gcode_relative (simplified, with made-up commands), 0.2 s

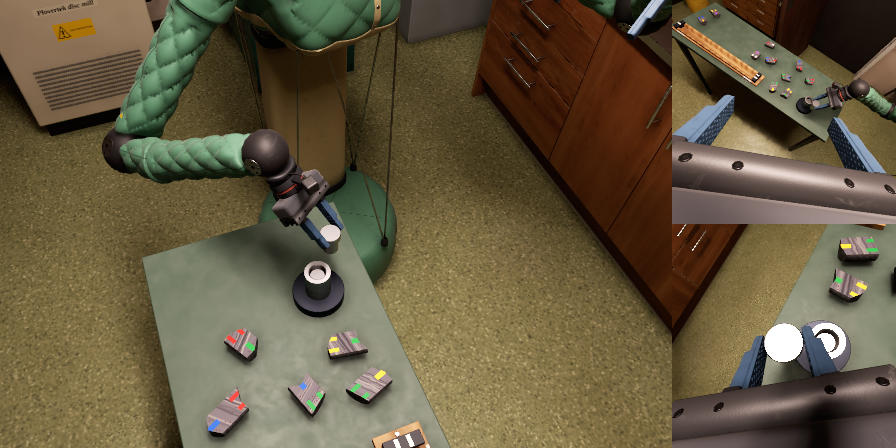R 598 -322 156, 58 32 -75, 47 -88 -1, 41. L 742 34 623, 19 -76 -62, -96 -26 3, 110. Camera 1204 -658 1125, -51 30 -80, 50 87 0

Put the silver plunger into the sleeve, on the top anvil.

T1 G91 G1 X35.2 Y-13.2 Z2.0 A-0.2 B-0.2 C-5.9 S33.6
T2 G91 G1 X-0.6 Y0.2 Z0.3
